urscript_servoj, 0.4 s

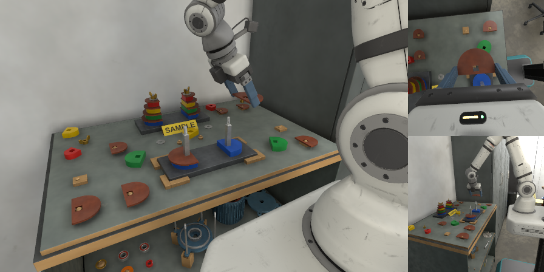R joints -3 16 126 -41 49 -54, 457 -88 169, -2 -50 -87, -100 4 0, 85. Torso joints 507. Base. Camera -33 296 372, 78 -42 -46, -48 -88 -1
servoj([-0.0563, 0.2756, 2.2044, -0.7110, 0.8574, -0.9439])
rq_move(57)
set_torso([0.507])
set_base([0.000, 0.000, 0.0000])

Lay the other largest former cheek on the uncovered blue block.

servoj([-0.1998, 0.3045, 2.2273, -0.6712, 0.8730, -0.8191])
rq_move(80)
